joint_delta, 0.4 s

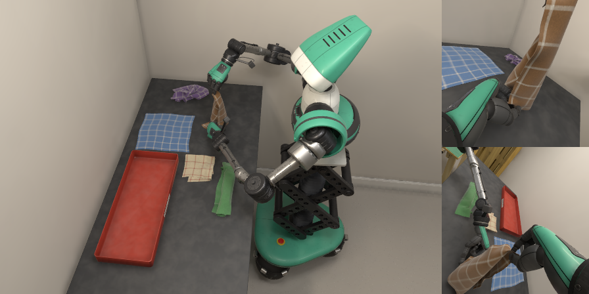R joints 65 50 -39 118 79 -76 -14, 478 -109 1107, 27 1 -96, 40 91 12, 0, tips 16 40 123, 17 55 124, 7 45 63, -11 43 56, -22 42 51. L joints 58 35 -78 96 95 -23 29, 444 -102 900, -38 -76 -53, -90 44 1, 0, tips 16 -41 122, 17 -55 123, 7 -44 63, -10 -42 57, -22 -41 52. Torso joints 276. Base. Camera 272 1253 2229, 9 -67 -74, -99 -13 0

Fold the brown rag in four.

Rt501510497i502489496m500500501r500500500l501500500 Lt501492498i501508497m500500500r500499499l500499499 B500500500
